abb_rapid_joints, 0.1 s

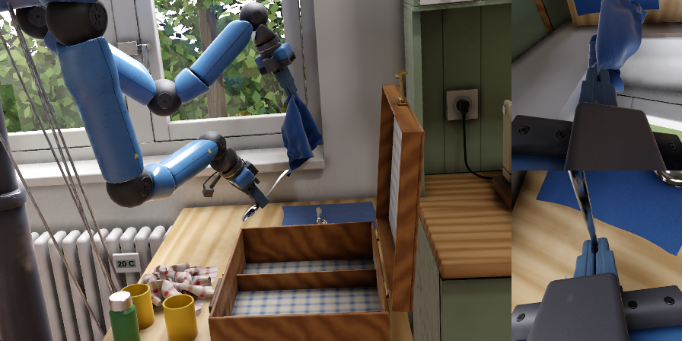R joints -34 5 91 -18 -66 37, 533 8 73, 57 4 -82, 1 -100 -4, 6. L joints -14 43 89 0 -109 -127, 680 62 348, 37 -9 -93, -57 77 -30, 2. Torso joints 770. Base. Camera -185 -1514 659, 40 87 -28, 89 -45 -10
T_ROB_R: MoveAbsJ [-33.7,5.3,91.2,-18.4,-66.3,36.6], vmax, fine, tool0;
T_ROB_R: g_MoveTo 5.8;
T_ROB_L: MoveAbsJ [-14.4,42.6,88.9,-0.2,-109.2,-127.1], vmax, fine, tool0;
T_ROB_L: g_MoveTo 1.9;
Set_torso [770.3];
Set_base [0.0,0.0,0.0];

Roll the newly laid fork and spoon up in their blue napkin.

T_ROB_R: MoveAbsJ [-29.3,5.2,93.9,-13.2,-75.1,34.8], vmax, fine, tool0;
T_ROB_R: g_MoveTo 0.0;
T_ROB_L: MoveAbsJ [-14.4,42.5,89.2,-0.2,-109.4,-127.1], vmax, fine, tool0;
T_ROB_L: g_MoveTo 0.0;
